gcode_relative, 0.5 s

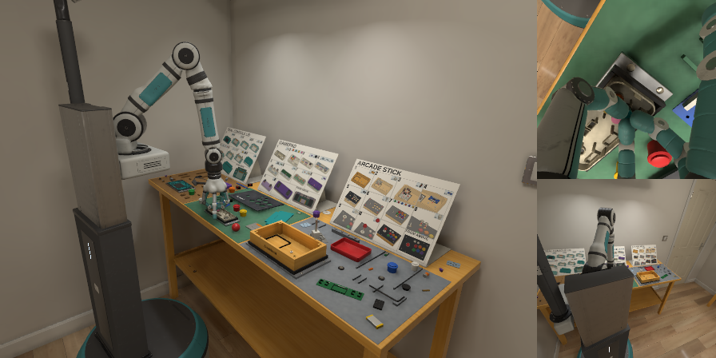R 330 -185 873, 1 -1 -100, 92 -38 1, 8, tips 0 -11 132, 101 -33 138, 7 10 133, -8 11 133, -102 -33 138. Base. Camera -478 -1296 1465, 68 66 -31, 70 -72 1

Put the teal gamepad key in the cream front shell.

G91 G1 X0.0 Y0.0 Z-0.5 A0.0 B0.0 C0.0 S5.3
M100 (middle) 0.6 2.1 1.5
M100 (ring) -1.1 1.3 1.9
